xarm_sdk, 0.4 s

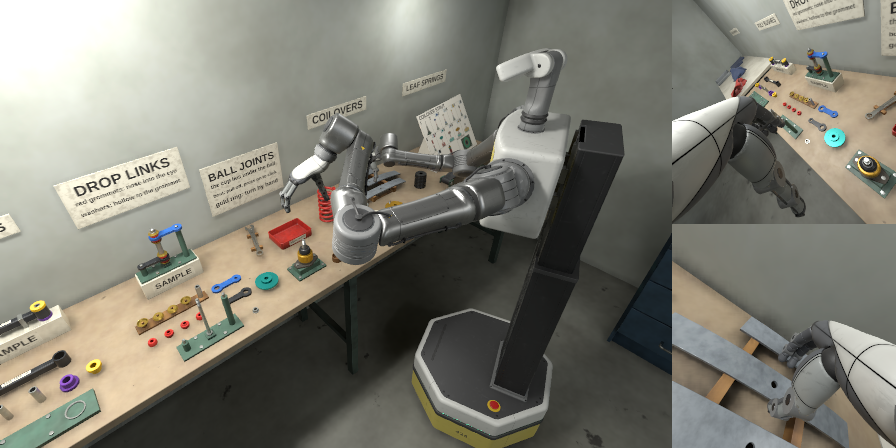R 699 -348 61, 0 0 -100, 92 -40 0, 57, tips 13 14 134, 25 87 135, 6 87 135, -11 43 71. L 589 343 369, 0 0 -100, -67 -74 0, 104, tips 9 10 133, 25 -112 135, 6 -113 135, -11 -113 131. Base. Camera 28 1125 987, 41 -69 -60, -88 -48 -5
right.set_servo_cartesian([698.6, -348.4, 61.1, -179.9, 0.2, 66.2])
right.set_gripper_position(465)
right.move_thumb(12.6, 14.2, 134.0)
right.move_index(25.4, 87.3, 135.4)
right.move_middle(6.5, 87.1, 135.3)
right.move_ring(-10.9, 43.5, 71.3)
left.set_servo_cartesian([588.5, 342.6, 368.7, -180.0, 0.3, -42.1])
left.set_gripper_position(850)
left.move_thumb(8.8, 9.9, 133.1)
left.move_index(24.9, -112.4, 134.9)
left.move_middle(6.5, -112.6, 135.3)
left.move_ring(-11.3, -113.2, 131.3)
base.move(0.0, 0.0, 0.0)

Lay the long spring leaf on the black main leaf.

right.set_servo_cartesian([698.4, -349.5, 37.6, -180.1, 0.1, 66.2])
right.move_thumb(12.9, 14.2, 133.9)
right.move_index(25.6, 86.6, 135.6)
right.move_middle(6.4, 87.3, 135.4)
right.move_ring(-11.0, 42.7, 71.4)
left.set_servo_cartesian([588.7, 342.5, 368.6, -179.9, 0.3, -42.1])
base.move(0.1, 0.0, 0.0)
